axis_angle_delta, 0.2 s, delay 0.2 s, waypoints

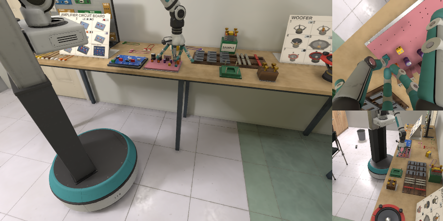R 636 -181 844, 0 1 -100, 83 56 0, 9, tips 0 -12 147, 110 -35 132, 8 10 147, -8 10 147, -108 -35 133. Base. Camera -81 -889 1239, 52 58 -63, 74 -67 -1

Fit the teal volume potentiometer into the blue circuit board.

position: 0.3 -0.3 -0.5; rotation: -0.76 -0.35 -0.55 0.5; gripper: 0.9; thumb: 0.0 0.0 0.0; index: 0.3 -0.1 -0.3; middle: 0.0 0.0 0.0; ring: 0.1 0.0 0.1; little: -0.3 -0.1 -0.2
